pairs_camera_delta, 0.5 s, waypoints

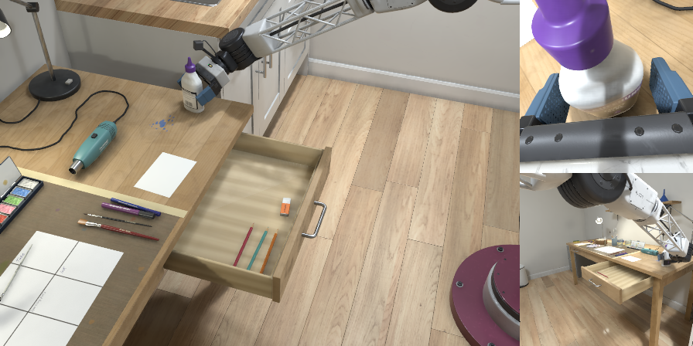R -197 -238 1702, -72 68 -11, -60 -54 60, 92. Camera 1148, -1 -74 -68

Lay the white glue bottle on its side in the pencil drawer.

position x=+0 y=+0 z=+0 rotation rx=+0.0 ry=+0.0 rz=+0.1 grip=-37
